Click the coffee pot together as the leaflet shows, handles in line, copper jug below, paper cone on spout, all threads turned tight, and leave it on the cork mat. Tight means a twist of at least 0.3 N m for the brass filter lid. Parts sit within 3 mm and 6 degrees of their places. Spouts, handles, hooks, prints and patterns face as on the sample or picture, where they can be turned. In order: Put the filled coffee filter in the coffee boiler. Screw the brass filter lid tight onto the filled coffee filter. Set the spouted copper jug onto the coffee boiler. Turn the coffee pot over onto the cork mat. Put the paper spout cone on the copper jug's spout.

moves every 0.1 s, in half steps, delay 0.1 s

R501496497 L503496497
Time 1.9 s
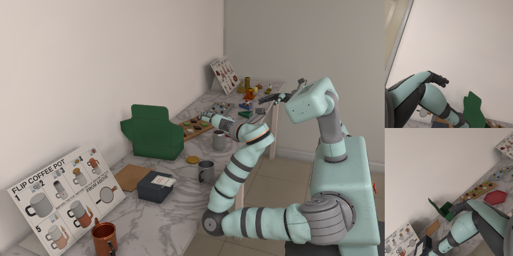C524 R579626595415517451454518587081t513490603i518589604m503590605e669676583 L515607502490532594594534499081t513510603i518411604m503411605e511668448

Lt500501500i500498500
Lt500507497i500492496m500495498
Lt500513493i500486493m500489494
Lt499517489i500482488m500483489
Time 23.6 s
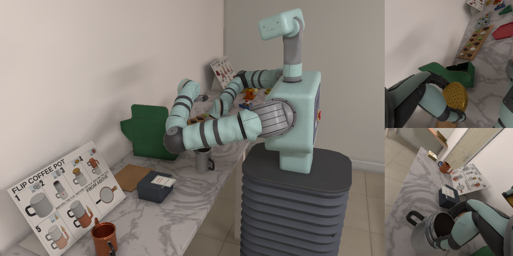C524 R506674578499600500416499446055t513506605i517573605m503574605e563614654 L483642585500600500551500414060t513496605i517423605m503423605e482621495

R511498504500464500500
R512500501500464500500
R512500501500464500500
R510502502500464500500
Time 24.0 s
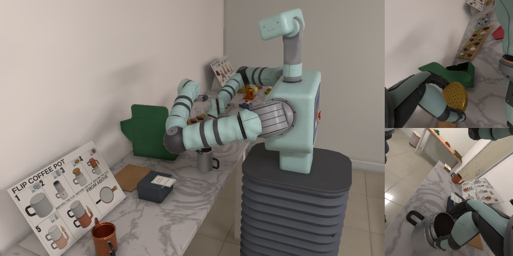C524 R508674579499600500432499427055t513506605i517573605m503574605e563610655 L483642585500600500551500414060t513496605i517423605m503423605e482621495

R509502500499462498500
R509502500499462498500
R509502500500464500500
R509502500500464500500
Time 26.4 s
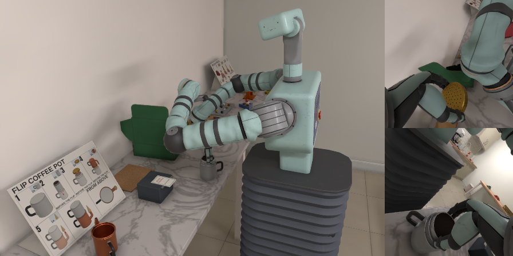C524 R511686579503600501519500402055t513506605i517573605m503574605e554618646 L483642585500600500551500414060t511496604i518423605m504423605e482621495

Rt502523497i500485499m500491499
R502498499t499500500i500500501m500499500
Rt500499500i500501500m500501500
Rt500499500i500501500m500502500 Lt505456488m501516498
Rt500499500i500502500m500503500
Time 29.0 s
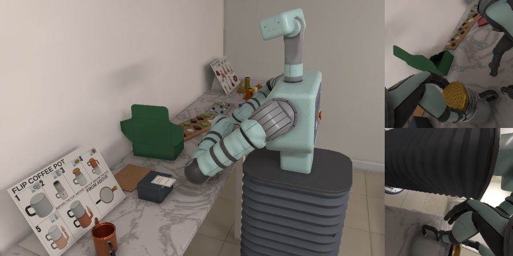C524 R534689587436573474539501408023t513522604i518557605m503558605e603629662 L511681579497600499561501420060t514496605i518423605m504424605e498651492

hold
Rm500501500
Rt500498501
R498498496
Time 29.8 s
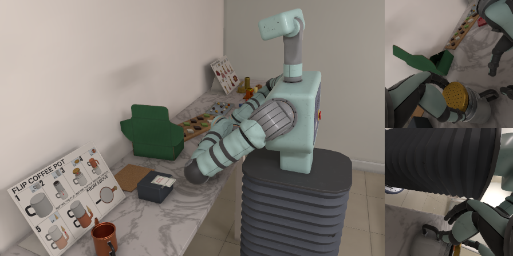C524 R534689587436572474539501408025t513520605i518558605m503558605e603629662 L511681579496600499560501420060t514496605i518423605m504423605e498650492

R480518489497498499500 L502498499499496503500
R475524487 L502498499499474503500
R476524486t500503500i500498500m500498500 L501496497501452502500
R483518490t500506499i500497500m500499500 L501496497500460500500
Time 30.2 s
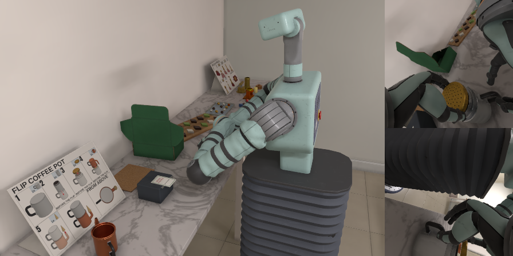C524 R529694585437572472540500408025t513521605i518558605m503558605e598635659 L511681579495600498574502433060t514496605i518423605m504423605e503655496

R488512492t501517496i500490498m500495499 L504496498500480500500
Rt500503499i500498500m500499500 L504496498501492502500
Rt500496501i500502501 L501498497
R501498497t499491502m500501501
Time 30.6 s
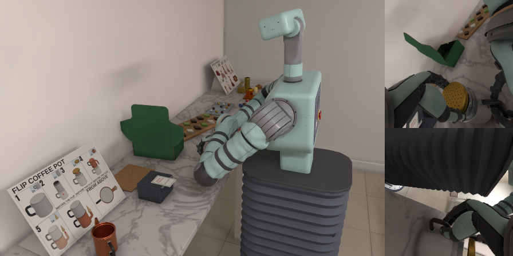C524 R527696584437572472540500408014t513528603i518554605m503556605e597637658 L511681579495600497580502441060t514496605i518423605m504423605e506657498

Rt500495501i500502500
Rt500498500 L501498497
L501502497499500498500
L500508496
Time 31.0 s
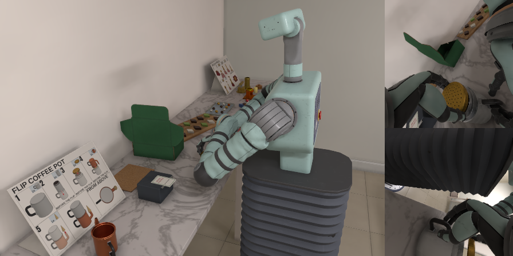C524 R527696584437572472540500408020t513523604i518555605m503556605e597637658 L511681579496600497580502440060t514496605i518423605m504423605e506657498

L498512496
L499512498502500499500
L501510497t502455488
L503508497
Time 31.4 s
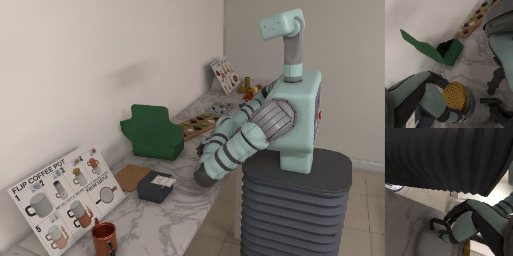C524 R527696584437572472540500408021t513523604i518555605m503556605e597637658 L511684579496600497580501440060t513496604i518423605m504423605e506658497

L501506497
hold
hold
L501502497499528498500
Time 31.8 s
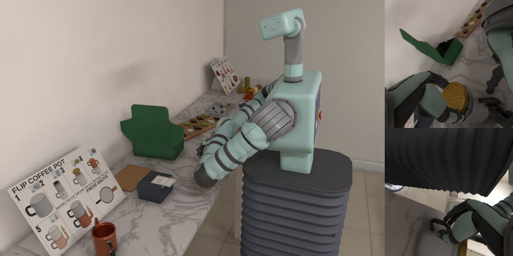C524 R527696584437572472540500408021t513523604i518555605m503556605e597637658 L511685579496600498580502441060t512496604i517423605m504423605e506658497

L501502497499556498500
L498502496500572500500
L498502496500582500500
L498502496499580498500
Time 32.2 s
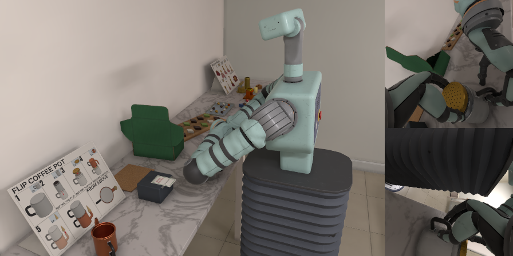C524 R527696584437572472540500408021t513523604i518556605m503556605e597637658 L511685579495600499541502409060t512496604i517423605m504423605e494646489

L500502496499576498500e458438475
L501502497499572498500
L501502497499570498500
L499502498499570498500
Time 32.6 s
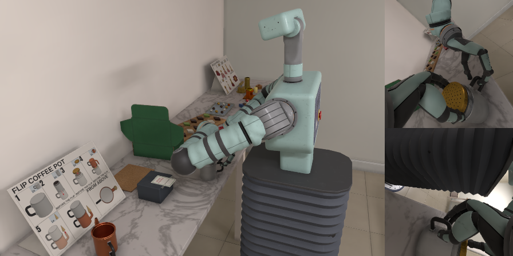C524 R527696584437572472540500408021t513523604i518556605m503556605e597637658 L511685579495600502487501401060t512496604i517423605m504423605e486633486

L499502498499570498500
R502496499500498500500 L499502498499572498500e489470525
L499502498500572500500t505456488m500516498
L499502498500574500500
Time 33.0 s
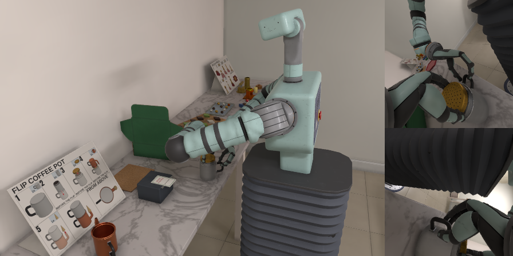C524 R527696584437572472541500409021t513523604i518556605m503556605e597637658 L510685579497600504438501422060t512496604i517423605m504423605e483626490

L500502500500578500500
L502502499499582498500
L502502499497588499500
L502502499500598500500
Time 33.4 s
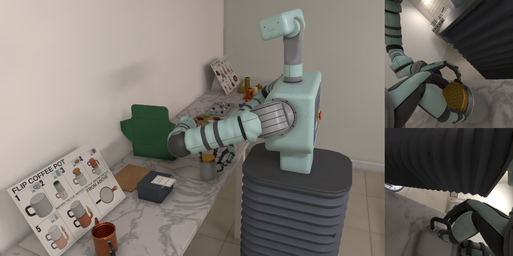C524 R527696584437572472541500409021t513523604i518556605m503556605e597637658 L510685579501600504404502472060t514496604i517423605m502424605e486627503

L504502498500604500500
L504502500500608500500
Ri500499500 L504502500500608500500
L504502498501608502500
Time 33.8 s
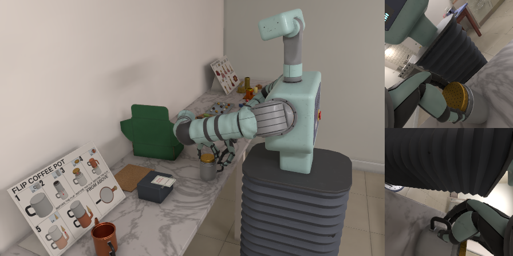C524 R527696584437572472541500409021t513523604i518557605m503556605e597637658 L511685579504600503413502550060t514496604i517423605m502424605e494624522

L504502498501610502500
Ri500498500 L501502497500610500500t502455488m502515498
L503502497498608501500e534488542
L503502497501608502500e520480530
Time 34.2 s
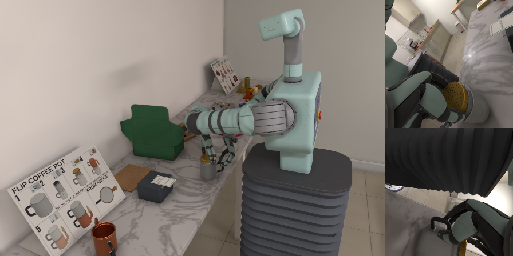C524 R527696584437572472541500409021t513523604i518556606m503556605e596637658 L511685579505600500477502597060t514496605i517423605m503424605e502621534

L501500497501610502500e510478517
L503500497500608500500e501486506
L503502497500608500500t501455488e490498493
L503502497500608500500
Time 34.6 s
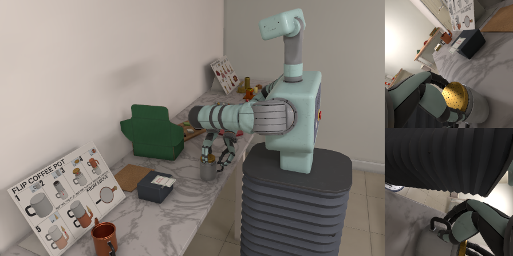C524 R527696584437572472541500409021t513523604i518556606m503556605e596637658 L511685579503600496556501583060t514496605i517423605m503424605e501617535

L503502497500606500500
L503502497500590500500
Ri500498499 L502502495500566500500
L502500495500540500500
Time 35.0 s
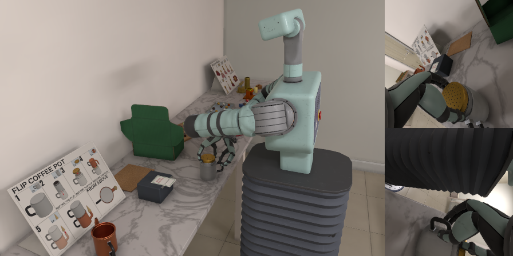C524 R527696584437572472541500409021t513523604i518556606m503556605e596637658 L511685579500600495593501536060t513496604i517423605m503424605e498624528

L501500497500518500500
hold
Ri500499500 L503500497502502499500
hold
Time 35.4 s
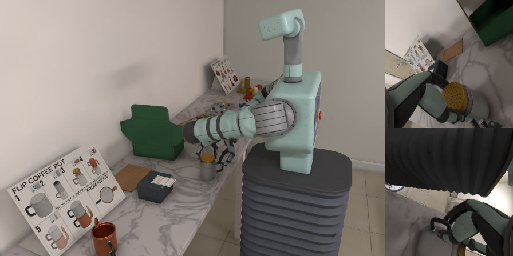C524 R527696584437572472541500409020t513523604i518555605m503556605e596637658 L511685579500600495597502523060t512496604i517423605m503423605e497628524

hold
Ri500499500 Lt501466494i500524499m501512499
L503498497t500488500i500508501m501504500
Ri501500500 Lt500501500i500499500m500499500
Ri500500499 Lt500501500i499499500m500499500
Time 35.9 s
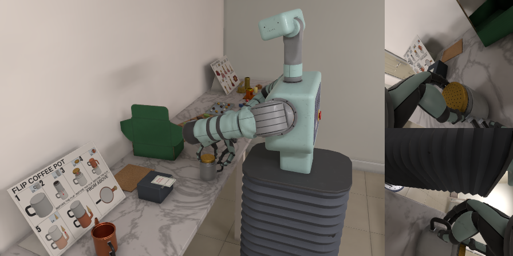C524 R527696584437572472541500409020t513523604i518555605m503556605e596637658 L511685579500600496597501523061t512496604i518423606m503423605e496628524

Lt500501500i499498500m500498500
R501498497i499500500 Lt500501500i499498500m500498500
Lt500505499i500495500m500495500
Lt500511499i500490498m500490500
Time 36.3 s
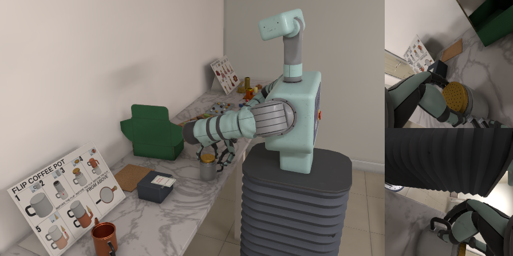C524 R527696584437572472541500409021t513523604i517556605m503556605e596637658 L511685579500600496597501523068t512500604i517418605m503419605e496628524

L501492497500496500500t501508500i501493499m500493500
L500474500500480500500t501503500i501498500m500498500
L500464500500458500500t501498501i501502501m500502500
L500476500500428500500i500504501m500504500
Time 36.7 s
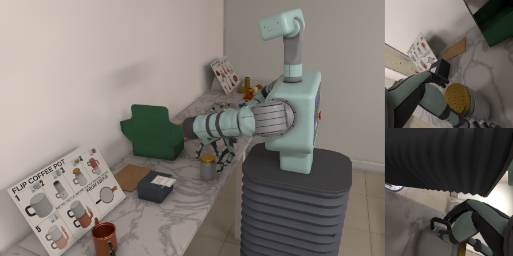C524 R527696584437572472541500409021t513523604i517556605m503556605e596637658 L511681579501600496592501539081t513507604i518412605m503414605e496620528

L499490498498404501500t500498500i500504500
L499496498498396501500i500503500
L499496498500394500500
L498496496502394499500
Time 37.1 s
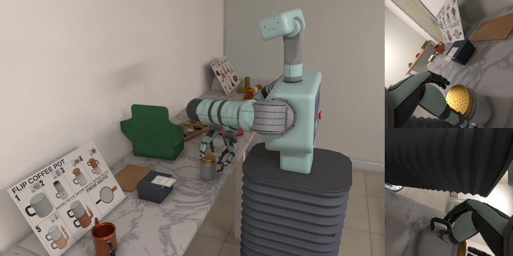C524 R527696584437572472541500409021t513523604i517556605m503556605e596637658 L511681579503600496538502592075t513505604i518417605m503416605e502610538

L498496495502394499500
L498496495500394500500
L500496496500396500500e476522471
L500498496500396500500e465538450
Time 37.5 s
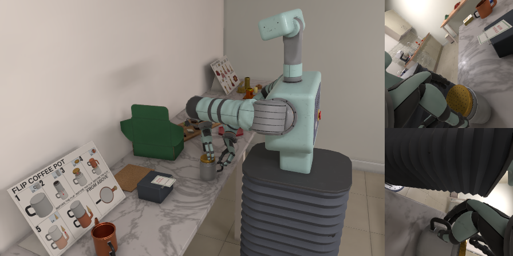C524 R527696584437572472541500409021t513523604i517556605m503556605e596637658 L510680579504600500459501591076t513505604i518417605m503417605e499610535

L499500494499394498500e458538435
L501498493502394499500e454534426
L501498493502396499500
L502498495500394500500
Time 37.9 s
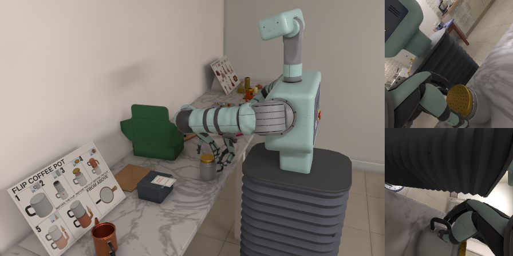C524 R527696584437572472541500409021t513523604i517556605m503556605e597637658 L510681579503600503405502532076t513505604i518417605m503417605e489617518

L502498495500394500500
L504496494502394499500e467498412
L505498496503396501500
L503498497501404502500
